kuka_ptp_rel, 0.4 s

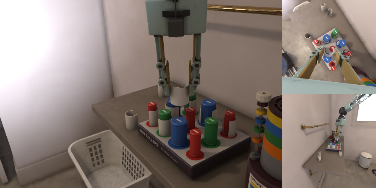R joints 20 55 66 18 54 -79, 1016 -266 185, 18 20 -96, 76 -65 1, 47. Torso joints 153. Camera 635 -748 439, 44 80 -41, 86 -51 -7

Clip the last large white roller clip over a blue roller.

PTP_REL {A1 2.44, A2 -0.58, A3 3.58, A4 0.99, A5 -2.08, A6 -4.26}
GRIP(37.2)
